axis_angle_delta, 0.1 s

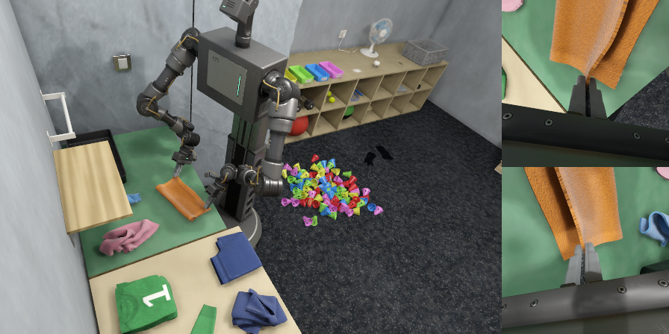R 307 -124 812, 59 12 -80, 81 -4 59, 2. L 330 135 806, 59 -4 -81, -81 5 -59, 3. Base. Camera 1062 803 2058, -61 -39 -69, -64 75 15

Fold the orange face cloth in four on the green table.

right position: -0.8 0.0 -1.2; rotation: -0.24 -0.95 -0.18 2.8; gripper: 0.0
left position: -0.8 0.0 -1.0; rotation: -0.03 -1.00 -0.02 2.5; gripper: 0.0
base: 0.0 0.0 0.0
